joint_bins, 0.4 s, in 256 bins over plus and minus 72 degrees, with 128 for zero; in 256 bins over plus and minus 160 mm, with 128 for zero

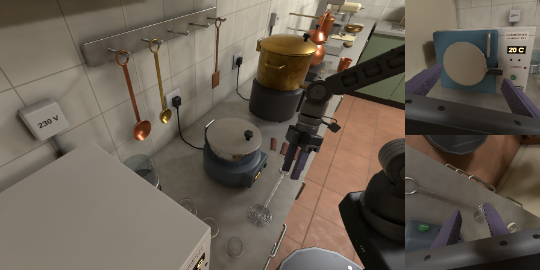R joints 35 -22 -4 140 11 52 -46, 302 -305 979, 25 36 -90, -1 93 37, 42. L joints 2 3 -27 144 115 61 -2, 521 213 1083, 88 -46 -7, -46 -85 -27, 110. Torso joints 555. Camera 652 78 1517, -11 -74 -66, -99 15 0

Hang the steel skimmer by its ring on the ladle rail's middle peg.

128 141 142 132 82 113 112 98 128 128 128 128 128 128 128 255 127
